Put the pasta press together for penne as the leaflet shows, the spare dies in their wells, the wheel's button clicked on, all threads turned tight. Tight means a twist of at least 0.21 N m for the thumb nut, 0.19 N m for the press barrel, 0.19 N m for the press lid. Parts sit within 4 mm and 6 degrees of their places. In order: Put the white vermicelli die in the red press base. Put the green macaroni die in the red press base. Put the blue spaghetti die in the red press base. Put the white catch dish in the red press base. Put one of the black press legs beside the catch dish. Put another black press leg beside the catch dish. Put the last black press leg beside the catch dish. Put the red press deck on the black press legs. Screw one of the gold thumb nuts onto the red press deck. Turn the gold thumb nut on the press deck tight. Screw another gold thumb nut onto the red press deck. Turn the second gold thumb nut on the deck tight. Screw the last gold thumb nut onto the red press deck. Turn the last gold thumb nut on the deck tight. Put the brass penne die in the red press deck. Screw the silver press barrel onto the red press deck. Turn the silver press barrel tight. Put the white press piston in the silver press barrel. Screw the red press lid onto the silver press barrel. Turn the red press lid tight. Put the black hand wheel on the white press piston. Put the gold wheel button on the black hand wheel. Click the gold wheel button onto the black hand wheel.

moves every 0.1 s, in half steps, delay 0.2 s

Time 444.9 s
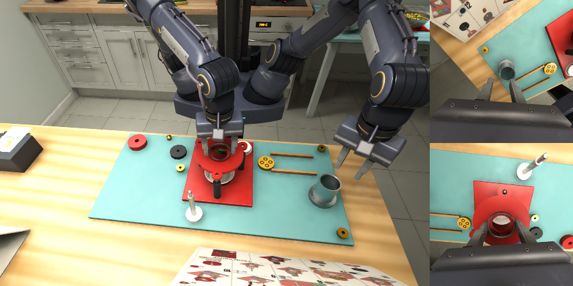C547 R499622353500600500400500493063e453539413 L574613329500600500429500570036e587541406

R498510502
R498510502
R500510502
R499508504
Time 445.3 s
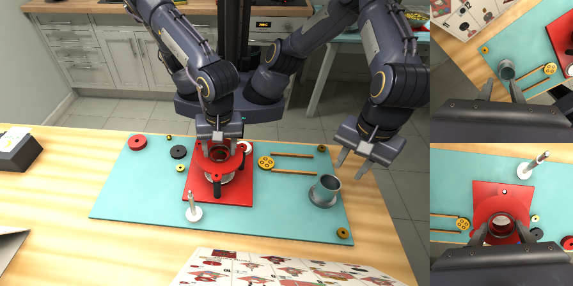C547 R499625353500600500400500493063e453540412 L574613329500600500429500570036e587541406

R499508504
R498508502
R498510502
R500510502
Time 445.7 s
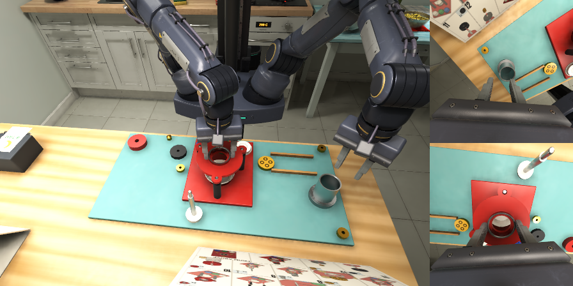C547 R499627353500600500400500494063e454540411 L574613329500600500429500570036e587541406

R499508504
hold
hold
hold
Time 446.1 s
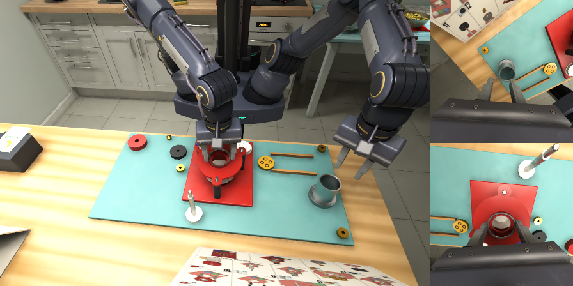C547 R499629353500600500400500494063e454541411 L574613329500600500429500570036e587541406

R499496506
R498496508
hold
hold
R498498508
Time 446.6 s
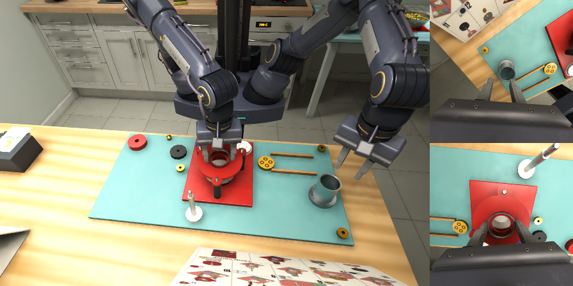C547 R499629353500600500400500494063e454541411 L574613329500600500429500570036e587541406

R498502508502498500515
hold
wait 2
R499500504
R500500500500500500500
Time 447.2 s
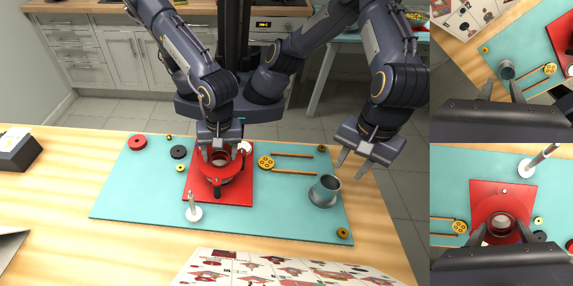C547 R499630354500600500400500494078e454541411 L574613329500600500429500570036e587541406

hold
R498498502
hold
hold
hold
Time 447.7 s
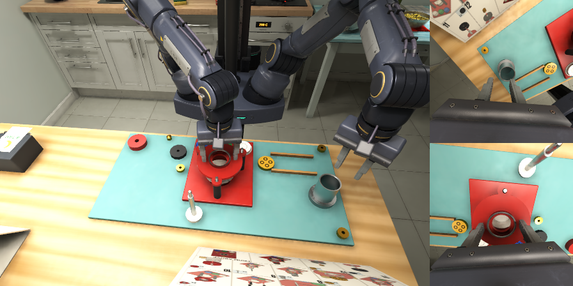C547 R499630354500600500400500494078e454541411 L574613329500600500429500570036e587541406

R500478502
R493458503 L498500500500498500500
R468446508 L500506490500488500500
R434450514 L502516478500476500508
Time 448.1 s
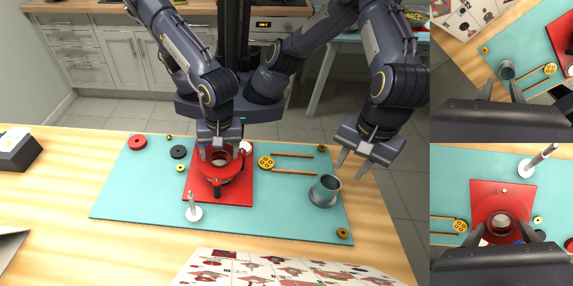C547 R498626354500600500400500494078e453540412 L574613329500600500429500570036e587541405

R403458518 L503532464500460500500
R386470520 L505546454500442500500
R375478523 L506562446500424500500e487552442
R375482524 L509570445498412500500
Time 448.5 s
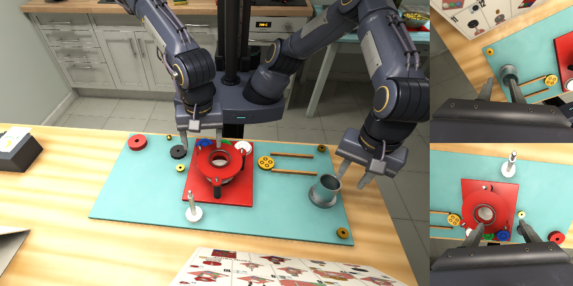C547 R481617357500600500400500494078e443535422 L575620322500600500412500548036e585546398

R375486524 L508578447498406500500
R375488524 L508578451498406500500
R373492522 L505568464500414500500
R378492521 L503554476500428500500
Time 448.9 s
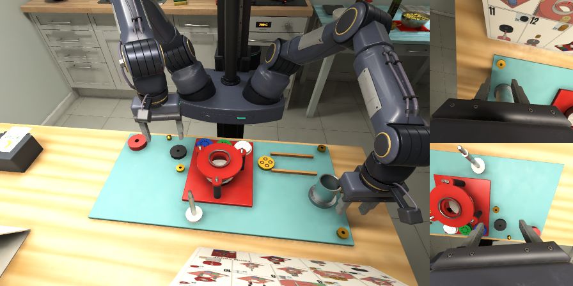C547 R455614361500600500400500494078e433532433 L577636310500600500401500485044e581558386

R394494520 L500536490498448500500
R415496518 L500524498498464500500
R440498513 L500514502498478500500
R460498508 L502508502500490500500
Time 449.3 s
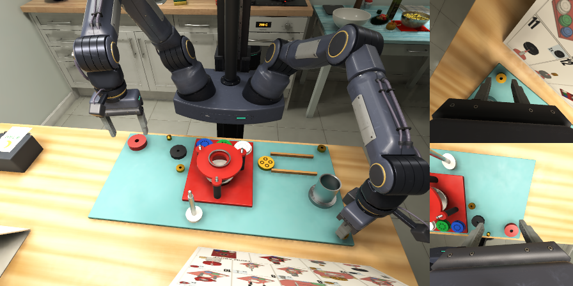C547 R432613365500600500400500494078e428531440 L577645307500600500416500446044e578564382

R481498504 L500502502500496500500
hold
hold
hold
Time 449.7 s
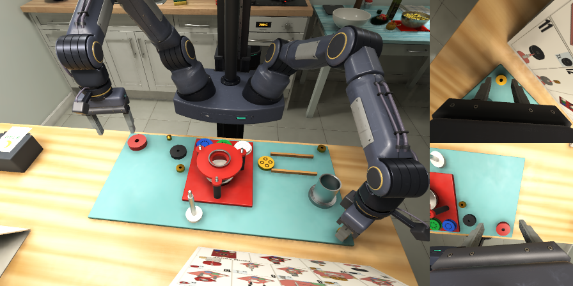C547 R427613366500600500400500494078e427531441 L577646307500600500419500442044e578564382

hold
hold
R504500501
hold
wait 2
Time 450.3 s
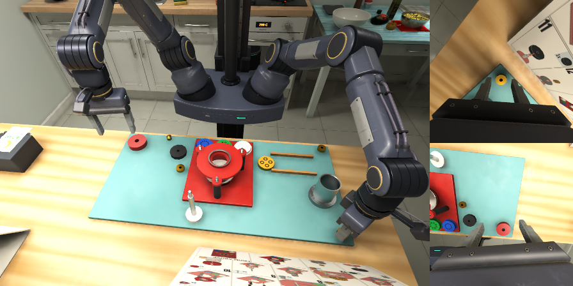C547 R427613366500600500400500494078e427531441 L577646307500600500419500442044e578564382

L501508504
L501520506
L499526504
L499524504
L500516502
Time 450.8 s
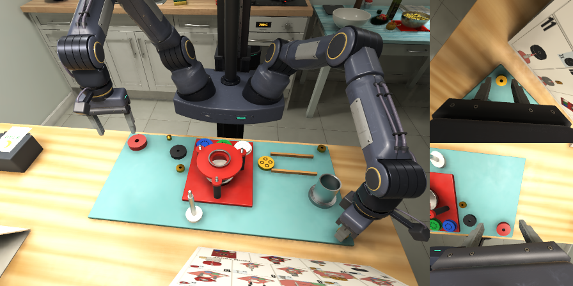C547 R427613366500600500400500494078e427531441 L577649307500600500419500442044e578565381

L502510502
hold
hold
L500498502500500500470
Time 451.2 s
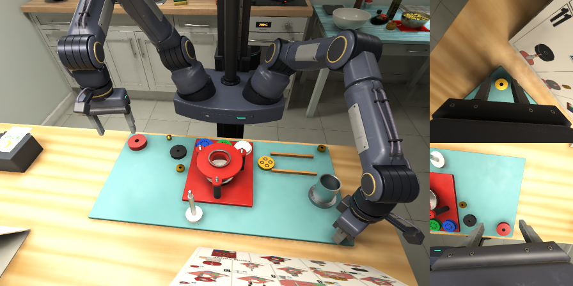C547 R427613366500600500400500494078e427531441 L577652307500600500419500442044e578566381

hold
hold
hold
hold
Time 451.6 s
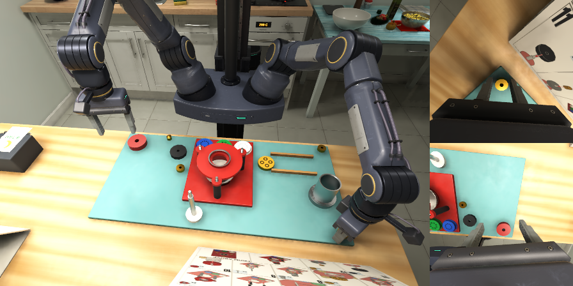C547 R427613366500600500400500494078e427531441 L577652307500600500419500442027e578566381

hold
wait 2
L489488506500494500500
L473476511500486500500
L451466519498474500500
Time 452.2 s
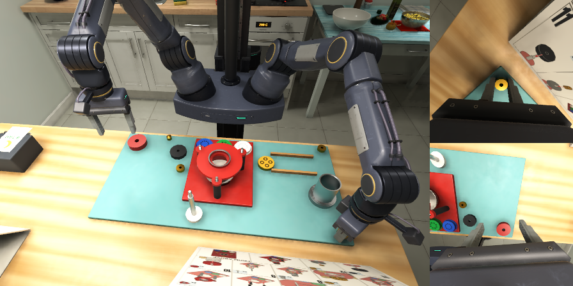C547 R427613366500600500400500494078e427531441 L577652307500600500419500442026e578566381

L431460527500464500500
L408454533500452500500
L392450540500444500500
L384448542500440500500
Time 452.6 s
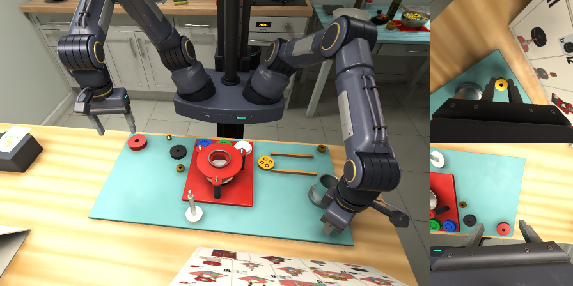C547 R427613366500600500400500494078e427531441 L563644312500600500437500423026e571557385

L388450543500440500500
L386454543500440500500e444468526
L386456543500440500500
L384456542500440500500
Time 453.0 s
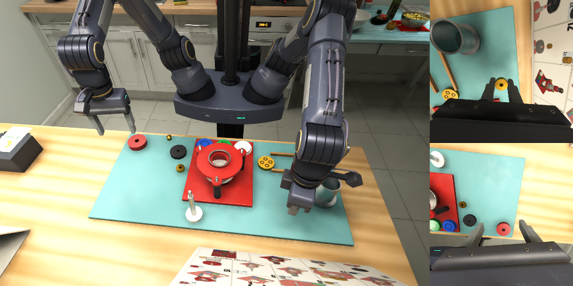C547 R427613366500600500400500494078e427531441 L539634321501600500475500403026e559548392

L381456544500440502500
L386460543500440502500
L386464543500440500500
L403474536500448500500
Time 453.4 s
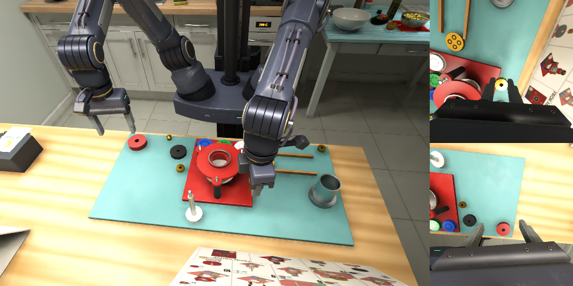C547 R427614366500600500400500494078e427531441 L514625329500600500518500402026e546543398

L423484530500454500500
L458500518500466502500
L480512510500476502500
L495514503500486500500
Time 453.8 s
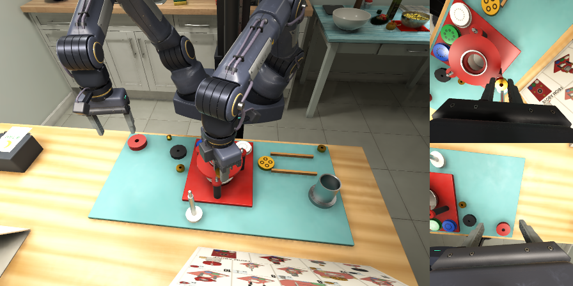C547 R427614366500600500400500494078e427531441 L497622335500600500549500413026e535543401

L500508502500492500500
hold
hold
hold
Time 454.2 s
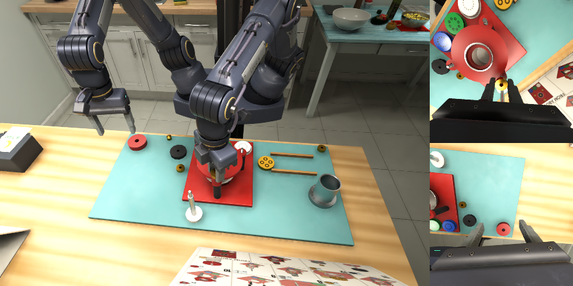C547 R427614366500600500400500494078e427531441 L496625336500600500555500417026e534544401

hold
hold
L504498501
hold
L504500501
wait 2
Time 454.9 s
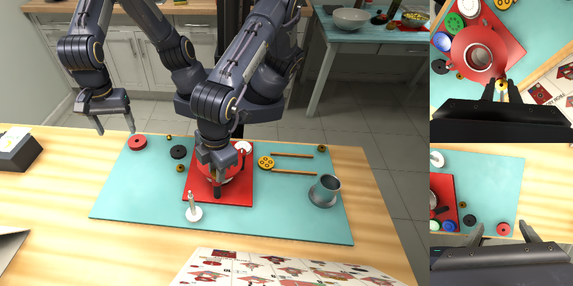C547 R427614366500600500400500494078e427531441 L497625335500600500555500417026e534544401

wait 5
L504502503
L504506503
L502510502
L502510502
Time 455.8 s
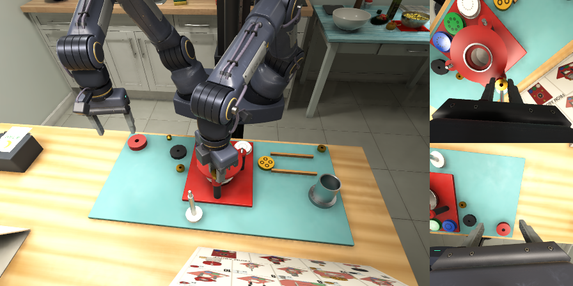C547 R427614366500600500400500494078e427531441 L497625335500600500555500417026e534544401

L502510502
L502510502
L502510502
hold
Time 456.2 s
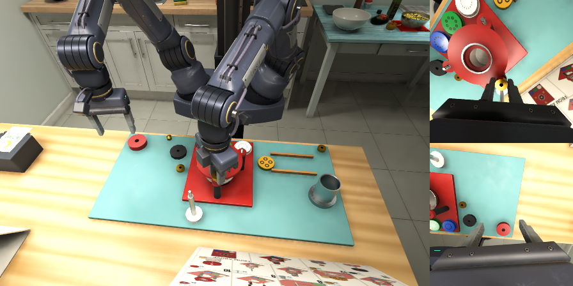C547 R427614366500600500400500494078e427531441 L497628335500600500555500417026e534545400

hold
L502500502500548500500
L504500503502598500500
L504500503502618500500
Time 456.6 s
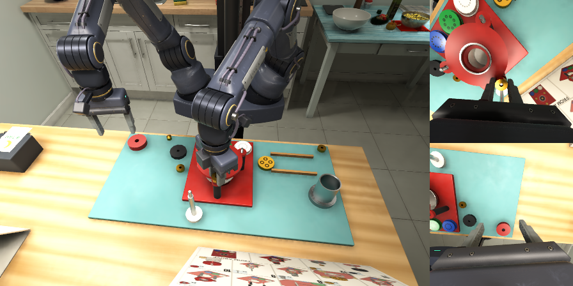C547 R427614366500600500400500494078e427531441 L497629335500600500552499415026e535545400

L502500502500620500500
L502500502500622500500e531510478
L502500502502620500500
L502500502502620500500
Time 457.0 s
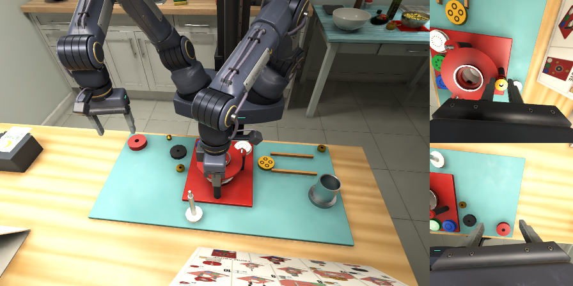C547 R427614366500600500400500494078e427531441 L497629335500600499470499405026e540546396

L501500504500622500500
L503500505500622500500
L503500505500622498500
L503500505500622498500
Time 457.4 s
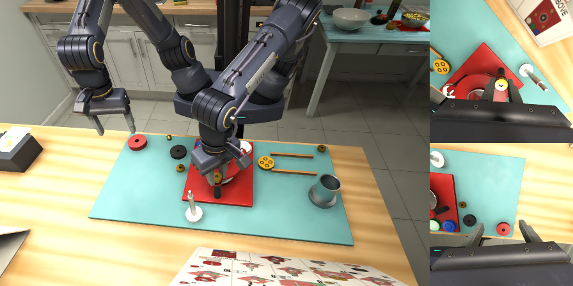C547 R427614366500600500400500494078e427531441 L497629335500600499408499461026e546548393

L503500505502622498500
L503500505502622498500
L503500505500622500500
L503500505500622500500
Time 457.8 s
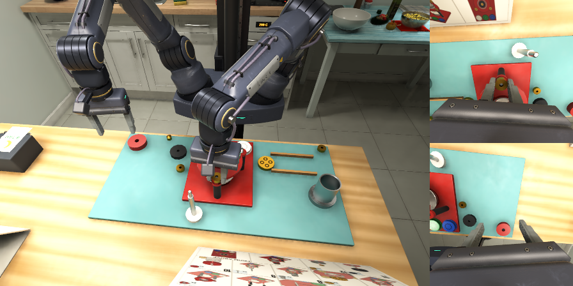C547 R427614366500600500400500494078e427531441 L496629335500600500407500536026e549549391

L503500505500622498500e520524480
L503500505500620498500
L503500505500620500500
L504500503500620500500
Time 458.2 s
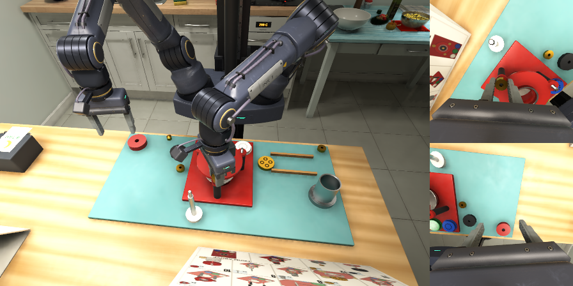C547 R427614366500600500400500494078e427531441 L496629335500600500479500598026e554554387

L504500503500620498500
L504500503500624500500
L504500503500624500500
L504500503500622498500
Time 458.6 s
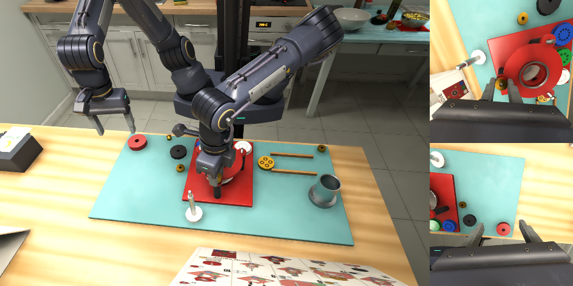C547 R427613366500600500400500494078e427531441 L496629335500600500551500586026e556556385

L504500503500620500500
L504500503500620500500e513524484
L504500503500612498511
L504500503500574500500
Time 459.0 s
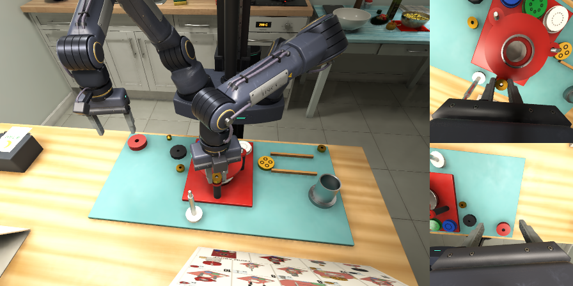C547 R427614366500600500400500494078e427531441 L497629335500600500600500504026e560561382

L504500503500528500500
hold
L502500502
hold
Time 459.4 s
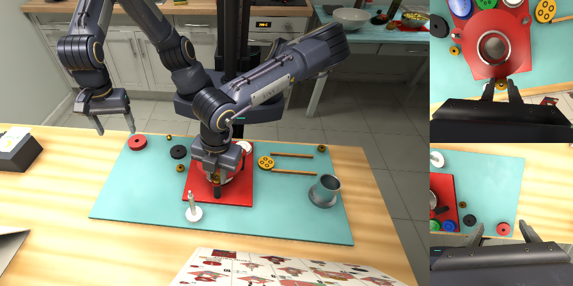C547 R427614366500600500400500494078e427531441 L497629335500600500592500461037e561562381

L500498502500500500500
hold
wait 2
L502500502500452500500
L502498502500406500500
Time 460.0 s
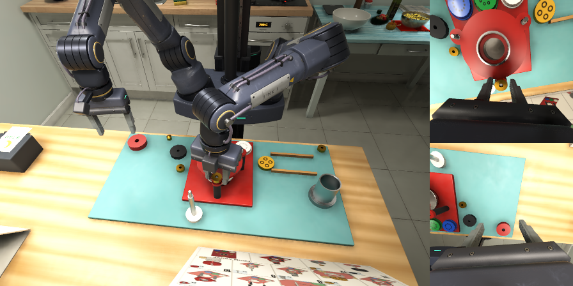C547 R427613366500600500400500494078e427531441 L497629335500600500592500461037e561562381

L502498502500384500500
L502498500500384500500
L502498500500382500500e488488508
L500498502500382500500
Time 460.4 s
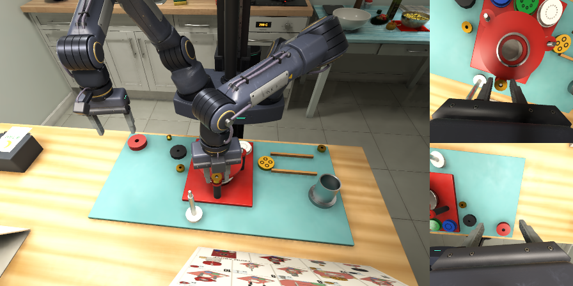C547 R427614366500600500400500494078e427531441 L497629336500600500597500524037e559560382

L502498502500384500500
L502496502498382500500
L502496502498380500500
L502498502500380500500
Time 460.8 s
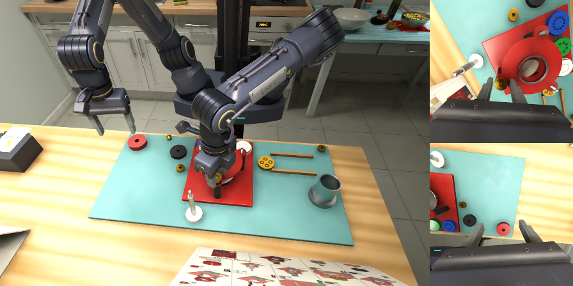C547 R427614366500600500400500494078e427531441 L497629335500600500537500593037e556555385

L502498500500382500500e486492508
L502498500500382500500
L502498502500380500500
L502498502500384500500
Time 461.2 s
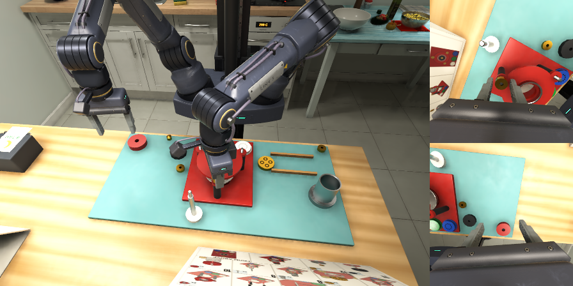C547 R427614366500600500400500494078e427531441 L497629335500600500454500589037e552552388

L502498502500384500500
L502500502500380500500
L502500502500382500500
L502498502500382500500
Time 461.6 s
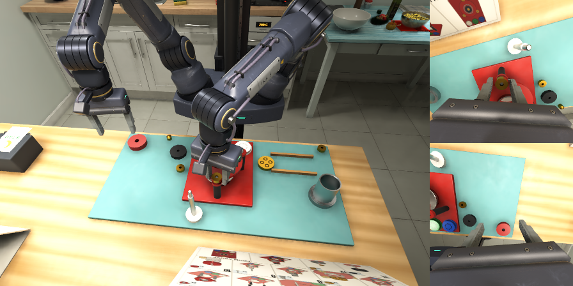C547 R427614366500600500400500494078e427531441 L497629335500600500403500524037e548549391

L502498502498382500500
L502498502498384500500
L502498502500382500500e482496509
L502498500500384500500
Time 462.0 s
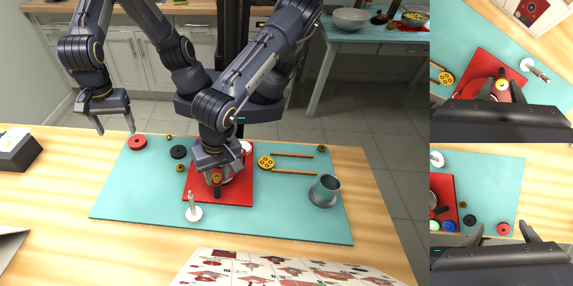C547 R427614366500600500400500494078e427531441 L497629336500600500418500442037e543547395

L502500500500384500500
L500498502498388500477
L502498502498428500500
L502498502500472500500
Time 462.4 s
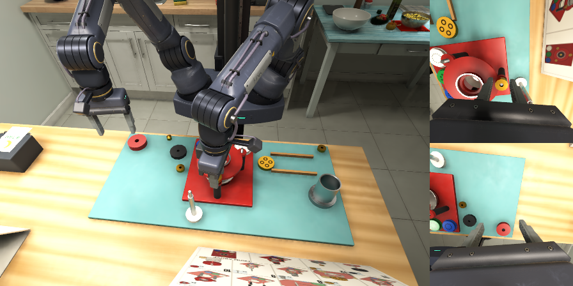C547 R427614366500600500400500494078e427531441 L497629335500600500487500401037e539546397

hold
hold
hold
hold
hold
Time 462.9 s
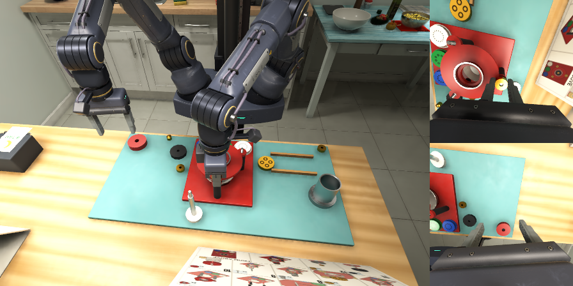C547 R427614366500600500400500494078e427531441 L497629335501600500499500400026e538546398

L504500503500550500500
L504500503500600500500
L504500503500622500500
L502500502502624500500
L502500502502624500500
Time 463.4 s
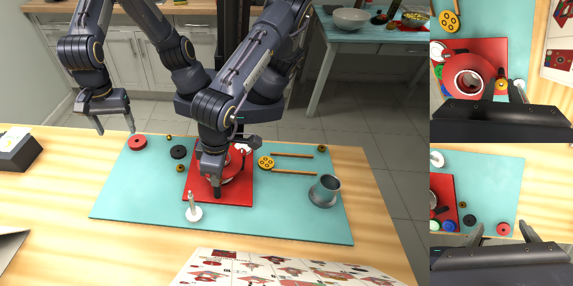C547 R427614366500600500400500494078e427531441 L497629335500600500456500410026e541546396

L504500503500624500500
L504500503500624500500
L503500505502624500500e527516479
L503500505502622500500
